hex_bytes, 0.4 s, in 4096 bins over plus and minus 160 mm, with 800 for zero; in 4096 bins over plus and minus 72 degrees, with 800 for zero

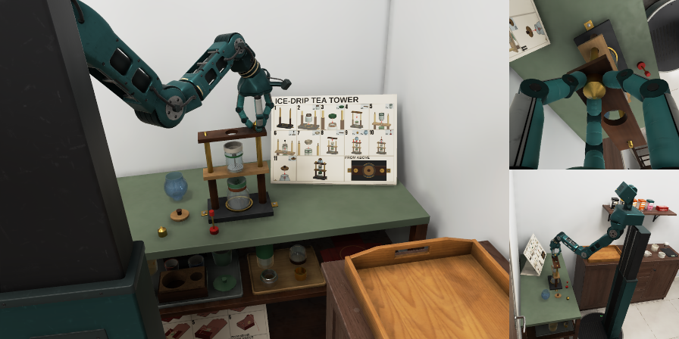R -24 459 1128, 0 100 0, -77 0 -64, 23, tips 0 -19 153, 18 10 152, -18 10 153. Base. Camera 743, -3 47 88, 100 7 0

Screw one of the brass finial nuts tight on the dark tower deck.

7F98078077FE7FEACDF938008FC7736DB74C73C92D747730800800800
